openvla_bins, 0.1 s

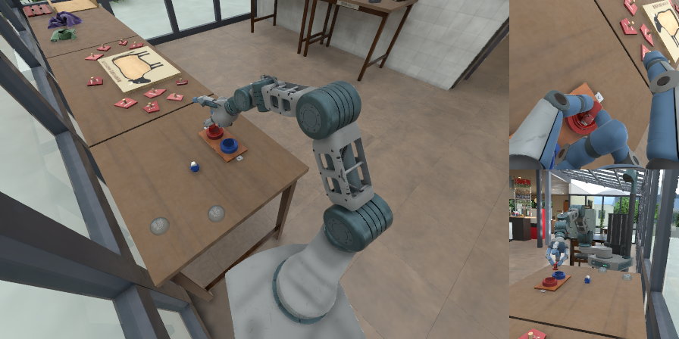R -178 -202 829, -62 7 78, 57 -65 51, 10, tips 0 -15 158, 93 0 158, 0 14 157, 24 0 98. Base. Camera 651, 0 -61 -79

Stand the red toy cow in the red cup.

128 128 138 128 129 128 0 128 128 128 128 128 128 128 128 128 128 128 128 128 128 128
